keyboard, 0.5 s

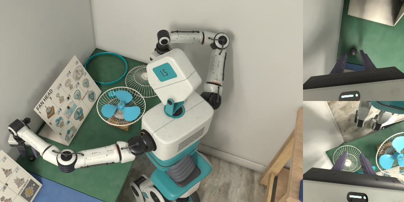R 116 1389 1296, 0 100 0, -77 0 -64, 52. L -561 1573 848, 0 100 0, 100 0 0, 54. Base. Camera 1622, 4 79 61, 100 -5 0

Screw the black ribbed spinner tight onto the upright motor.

L> f24
